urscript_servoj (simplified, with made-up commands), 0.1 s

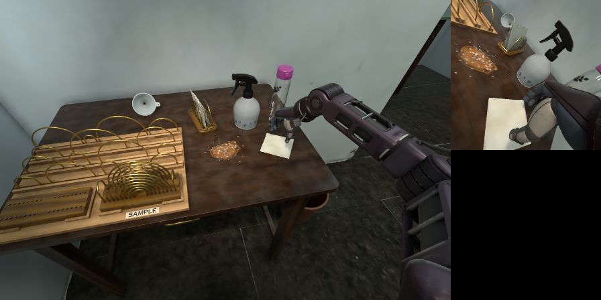R joints 63 55 -58 80 73 -59 0, 596 -293 796, 0 1 -100, 94 34 0, 54, tips 13 6 105, 18 73 106, 4 73 105, -11 74 103, -23 75 91. Torso joints 523. Base. Head -12 46. Camera 130 -19 1246, 68 -14 -72, -20 -98 0
servoj([1.0930, 0.9537, -1.0131, 1.3924, 1.2807, -1.0228, -0.0028])
rq_move(83)
set_thumb([0.013, 0.006, 0.105])
set_index([0.018, 0.073, 0.106])
set_middle([0.004, 0.073, 0.105])
set_ring([-0.011, 0.074, 0.103])
set_little([-0.023, 0.075, 0.091])
set_torso([0.523])
set_base([0.000, 0.000, 0.0000])
set_head([-0.2032, 0.7973])

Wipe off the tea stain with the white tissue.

servoj([1.0928, 0.9546, -1.0130, 1.3940, 1.2795, -1.0224, -0.0007])
rq_move(82)
set_little([-0.023, 0.075, 0.092])
set_base([0.000, 0.000, -0.0001])
set_head([-0.2015, 0.7965])
